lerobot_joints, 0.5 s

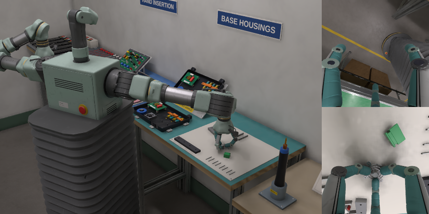R joints 56 86 -79 106 -122 81 63, 344 -514 786, 1 0 -100, -43 90 0, 23, tips 0 -20 132, 17 10 132, -17 10 133. L joints 113 97 -79 138 -128 151 -72, 219 420 1041, 0 0 -100, 56 -83 0, 142, tips 0 82 147, 71 -41 147, -71 -41 147. Torso joints 329. Base. Camera -1076 -988 1711, 78 44 -44, 48 -88 -2
{"right_j1.pos": 56.5, "right_j2.pos": 86.0, "right_j3.pos": -79.3, "right_j4.pos": 105.7, "right_j5.pos": -122.2, "right_j6.pos": 80.9, "right_j7.pos": 62.7, "right_grip.pos": 16, "right_thumb_x.pos": 0.0, "right_thumb_y.pos": -19.7, "right_thumb_z.pos": 132.3, "right_index_x.pos": 17.3, "right_index_y.pos": 9.9, "right_index_z.pos": 132.5, "right_middle_x.pos": -16.7, "right_middle_y.pos": 10.1, "right_middle_z.pos": 132.7, "left_j1.pos": 113.1, "left_j2.pos": 96.6, "left_j3.pos": -79.0, "left_j4.pos": 138.2, "left_j5.pos": -127.5, "left_j6.pos": 150.7, "left_j7.pos": -71.6, "left_grip.pos": 100, "left_thumb_x.pos": 0.0, "left_thumb_y.pos": 82.0, "left_thumb_z.pos": 146.6, "left_index_x.pos": 71.1, "left_index_y.pos": -41.0, "left_index_z.pos": 146.5, "left_middle_x.pos": -71.1, "left_middle_y.pos": -41.0, "left_middle_z.pos": 146.5, "t1.pos": 329.2, "forward.pos": 0.0, "left.pos": 0.0, "turn_left.pos": 0.0}

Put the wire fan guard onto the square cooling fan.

{"right_j1.pos": 56.4, "right_j2.pos": 86.0, "right_j3.pos": -79.3, "right_j4.pos": 105.7, "right_j5.pos": -122.2, "right_j6.pos": 80.9, "right_j7.pos": 62.8, "right_grip.pos": 7, "right_thumb_x.pos": 0.0, "right_thumb_y.pos": -12.6, "right_thumb_z.pos": 132.3, "right_index_x.pos": 10.9, "right_index_y.pos": 6.7, "right_index_z.pos": 132.5, "right_middle_x.pos": -10.2, "right_middle_y.pos": 5.3, "right_middle_z.pos": 132.7, "left_j1.pos": 113.1, "left_j2.pos": 96.6, "left_j3.pos": -79.0, "left_j4.pos": 138.2, "left_j5.pos": -127.5, "left_j6.pos": 150.7, "left_j7.pos": -71.6, "left_grip.pos": 100, "left_thumb_x.pos": 0.0, "left_thumb_y.pos": 82.0, "left_thumb_z.pos": 146.6, "left_index_x.pos": 71.1, "left_index_y.pos": -41.0, "left_index_z.pos": 146.5, "left_middle_x.pos": -71.1, "left_middle_y.pos": -41.0, "left_middle_z.pos": 146.5, "t1.pos": 329.2, "forward.pos": 0.0, "left.pos": -0.1, "turn_left.pos": 0.0}
